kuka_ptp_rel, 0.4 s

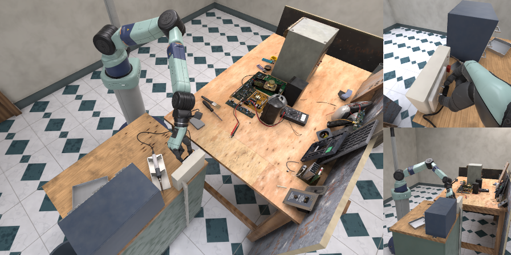R joints 106 -71 116 75 37 28 83, 647 397 65, 38 38 -84, 71 -71 0, 13, tips 15 27 125, 16 65 126, 6 44 63, -11 43 56, -22 42 51. Camera 1048 401 827, -59 2 -81, 4 100 0

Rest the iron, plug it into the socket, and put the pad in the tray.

GRIP(21.7)
SET_thumb({thumb_x 1.4, thumb_y -6.6, thumb_z 0.3})
SET_index({index_x -0.1, index_y 7.9, index_z 0.2})
SET_middle({middle_x 0.1, middle_y -1.5, middle_z 7.0})
SET_ring({ring_x 0.2, ring_y -1.2, ring_z 3.2})
SET_little({little_x -0.5, little_y -1.0, little_z 2.7})
